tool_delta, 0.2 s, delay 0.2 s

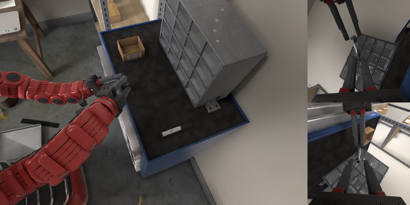R -55 530 319, 28 50 82, -29 -78 56, 30. L -79 586 379, 88 -47 5, 45 82 -35, 12. Camera 699, 7 90 43, 100 -8 0

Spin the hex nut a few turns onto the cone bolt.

R500500504498531499500 L500500500500500500488
